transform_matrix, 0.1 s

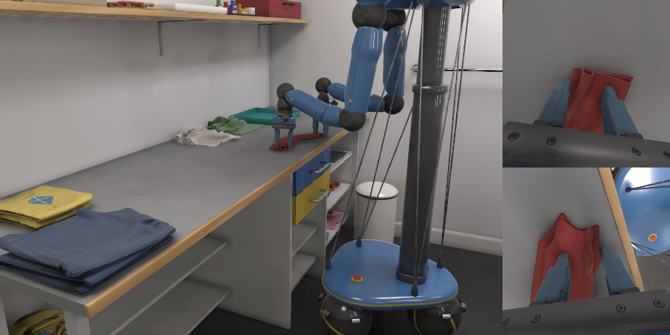R 362 -154 822, 4 -1 -100, -97 23 -4, 44. L 431 132 824, 4 1 -100, 97 25 4, 44. Base. Camera -278 1806 1273, 44 -85 -29, -89 -45 -2
right matrix: -0.231 -0.972 0.038 0.362 -0.973 0.230 -0.010 -0.154 0.001 -0.039 -0.999 0.822; gripper: 0.044
left matrix: -0.253 0.967 0.038 0.431 0.967 0.253 0.010 0.132 0.000 0.039 -0.999 0.824; gripper: 0.044
base: 0.000 0.000 0.000

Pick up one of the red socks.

right matrix: -0.231 -0.971 0.065 0.344 -0.973 0.230 -0.014 -0.149 -0.002 -0.066 -0.998 0.824
left matrix: -0.253 0.965 0.065 0.413 0.967 0.252 0.019 0.128 0.002 0.067 -0.998 0.825
